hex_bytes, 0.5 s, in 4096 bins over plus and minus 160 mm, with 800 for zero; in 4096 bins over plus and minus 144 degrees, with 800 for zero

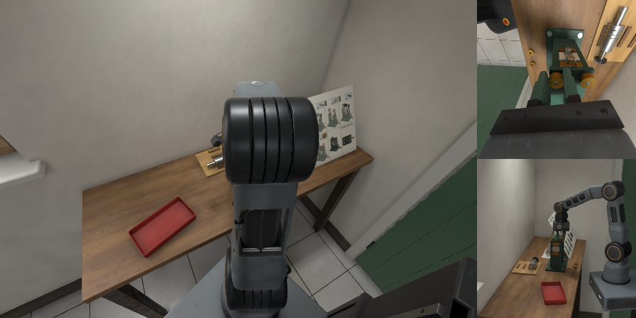R 23 476 492, 1 100 0, -66 0 75, 24. Base. Head -45 46. Camera 1443, 0 72 70, 100 0 0

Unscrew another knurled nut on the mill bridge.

7F47FD7FF8007FF7CE969801800801800800
